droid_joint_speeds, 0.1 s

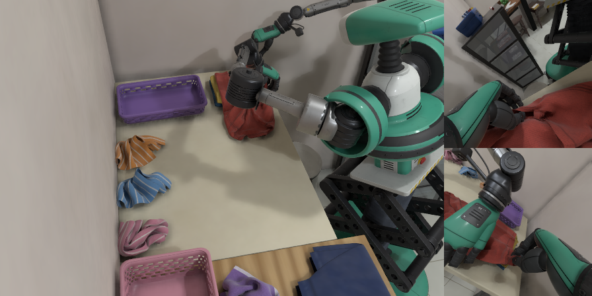R joints 137 35 -129 90 -32 23 139, 643 -43 868, 14 22 -97, 51 82 26, 0, tips 14 43 124, 22 51 126, 4 50 125, -13 47 121, -28 49 110. L joints 118 27 -109 83 133 -66 -76, 526 21 787, 4 7 -100, 49 87 9, 8, tips 15 -35 124, 21 -59 125, 4 -58 125, -13 -57 122, -28 -59 110. Torso joints 117. Base. Camera -289 1068 1772, 51 -51 -69, -70 -71 0

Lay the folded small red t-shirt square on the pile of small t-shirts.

[0.00, 0.00, 0.00, 0.00, 0.00, 0.00, 0.00, 1.00, 0.000, 0.000, 0.000, 0.000, 0.000, 0.000, 0.000, 0.000, 0.000, 0.000, 0.000, 0.000, 0.000, 0.000, 0.000, 0.00, 0.01, 0.00, -0.01, 0.00, -0.01, -0.01, 1.00, 0.001, -0.016, 0.000, 0.000, 0.019, 0.001, 0.000, 0.014, 0.001, 0.000, 0.018, 0.000, 0.000, 0.019, 0.000, 0.000, 0.000, 0.000, 0.00]
